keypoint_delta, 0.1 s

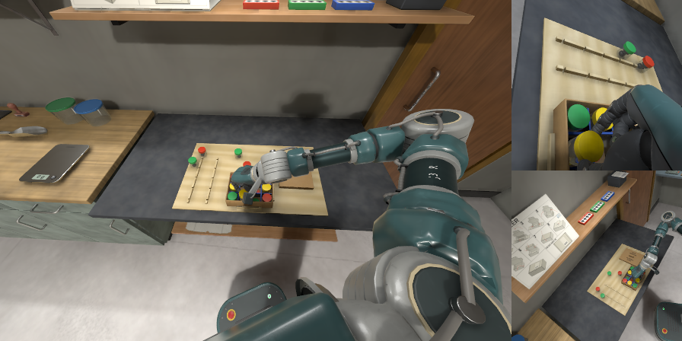R -45 533 315, 0 100 -1, -84 1 54, 18, tips 15 23 125, 15 69 125, 6 43 68, -10 41 60, -22 40 55. Base. Head -21 52. Camera 610, 0 79 61, 100 0 0

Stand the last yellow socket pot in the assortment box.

R500517500488500509512500493t500505499i500496500m500500500r500500500l500500500 B500500500
